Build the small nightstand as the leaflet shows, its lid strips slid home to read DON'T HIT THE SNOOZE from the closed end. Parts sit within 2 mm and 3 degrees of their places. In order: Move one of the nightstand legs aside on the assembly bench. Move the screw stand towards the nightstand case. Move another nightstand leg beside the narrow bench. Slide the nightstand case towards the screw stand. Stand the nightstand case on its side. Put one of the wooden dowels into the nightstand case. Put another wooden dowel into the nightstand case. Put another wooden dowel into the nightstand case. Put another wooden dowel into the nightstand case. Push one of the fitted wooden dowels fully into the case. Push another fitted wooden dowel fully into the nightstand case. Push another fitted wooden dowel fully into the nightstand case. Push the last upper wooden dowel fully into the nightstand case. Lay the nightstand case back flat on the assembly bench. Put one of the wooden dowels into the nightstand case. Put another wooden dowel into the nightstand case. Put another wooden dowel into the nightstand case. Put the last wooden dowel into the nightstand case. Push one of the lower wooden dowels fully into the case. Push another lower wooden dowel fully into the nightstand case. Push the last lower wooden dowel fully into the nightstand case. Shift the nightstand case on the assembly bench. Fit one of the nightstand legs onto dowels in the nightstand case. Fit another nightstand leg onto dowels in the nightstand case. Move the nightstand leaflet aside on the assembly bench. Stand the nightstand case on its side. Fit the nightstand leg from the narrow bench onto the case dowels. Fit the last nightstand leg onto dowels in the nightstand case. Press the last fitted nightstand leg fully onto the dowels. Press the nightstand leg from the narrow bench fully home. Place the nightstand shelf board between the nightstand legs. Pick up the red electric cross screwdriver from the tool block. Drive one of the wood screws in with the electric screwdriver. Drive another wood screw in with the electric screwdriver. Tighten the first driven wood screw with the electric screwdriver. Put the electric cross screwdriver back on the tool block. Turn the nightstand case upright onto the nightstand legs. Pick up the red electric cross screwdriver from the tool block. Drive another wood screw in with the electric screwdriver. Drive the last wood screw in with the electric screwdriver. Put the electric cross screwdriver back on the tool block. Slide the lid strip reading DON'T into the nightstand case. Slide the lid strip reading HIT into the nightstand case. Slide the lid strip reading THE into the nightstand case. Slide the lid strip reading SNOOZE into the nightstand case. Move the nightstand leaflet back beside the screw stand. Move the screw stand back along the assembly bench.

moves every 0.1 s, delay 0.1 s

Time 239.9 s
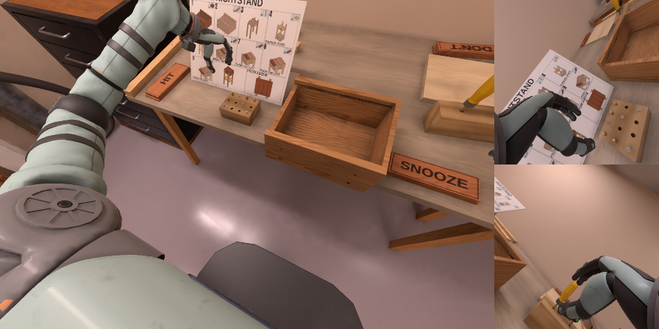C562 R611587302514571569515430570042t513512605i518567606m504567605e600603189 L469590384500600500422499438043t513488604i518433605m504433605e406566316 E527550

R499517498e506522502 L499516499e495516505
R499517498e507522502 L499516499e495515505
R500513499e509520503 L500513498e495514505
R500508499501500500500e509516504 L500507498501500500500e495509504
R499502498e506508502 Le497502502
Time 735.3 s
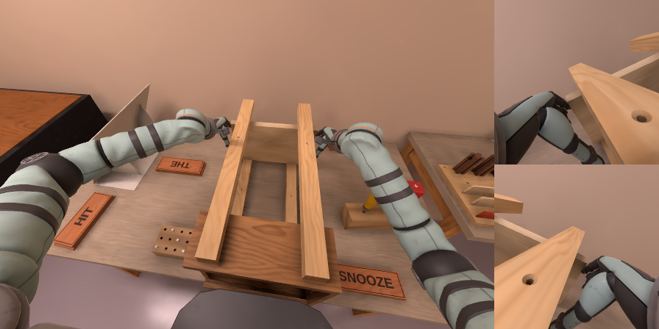C550 R553613364467591524530486594064t513490603i508596600m505537562e589603269 L483613377542590512496515401063t513510603i508407601m505464562e405573304 E508544

R485495468497493501500i522486505 L506496464496507501500
R485495468496494501500i522485506 L506496464496506501500i522511504
R485494468496494500500i521483507 L506496463496506500500i522511504
R485494468497493500500i521481507 L505496463496507500500i522511504
R484495468497492501500i521480507 L505496464496507500500i522511504
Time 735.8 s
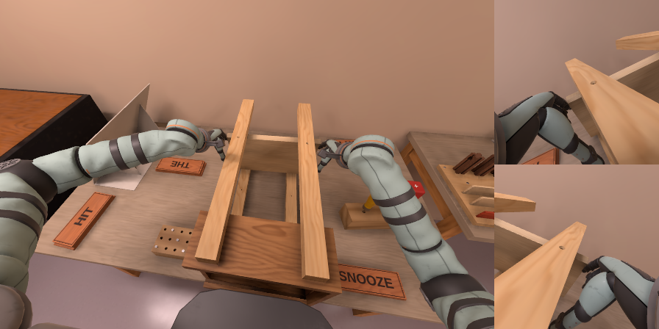C550 R550612347466592518531493595064t513490603i508596600m505537562e592608261 L481613360541591506496508400062t513510603i508407602m505464562e396572299 E508544

R484496468497493501500i520479507 L506496464496506500500i522512504
R485495469497493501500i520479507 L507496465497506500500i522512504
R485496474497492501500i520478507 L507497470497507500500
R486496480498492501500 L508497476i521513504
R487497485498492501500i519479506 L509497481498507500500e500495502
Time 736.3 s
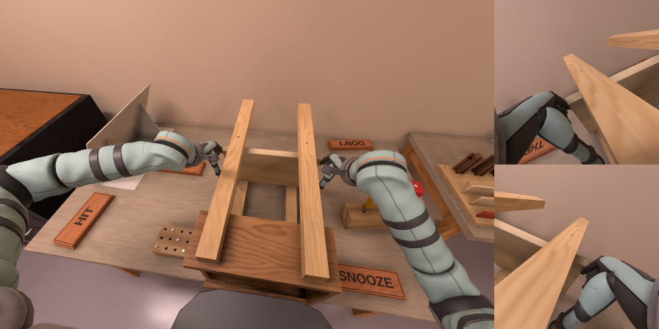C550 R548611332465593513531499595061t513490603i508590603m505537562e594611254 L478612345540591501497502400062t513510603i508407601m505464562e390570295 E508544

R487497489 L510497485i521514505
R488497493 L510498489i521514505
R488497496
Ri519481505 L511498493i521515505
Li521515505
Li521515505
